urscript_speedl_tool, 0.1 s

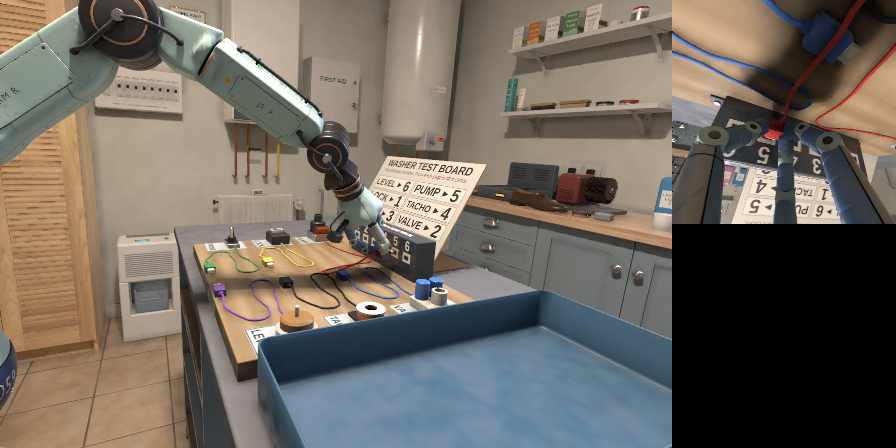R 99 211 769, 44 82 37, -42 -17 89, 10, tips 0 -26 146, 8 2 146, -1 3 145. Base. Camera 1116, 1 21 98, 100 -5 0

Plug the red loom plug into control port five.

speedl(in_tool([-0.016, 0.004, 0.014, -0.02, 0.00, 0.12]), a=5)
rq_move(202)
set_thumb([0.000, 0.000, 0.000])
set_index([0.000, 0.000, 0.000])
set_middle([0.000, 0.000, 0.000])
set_base([0.000, 0.000, 0.00])
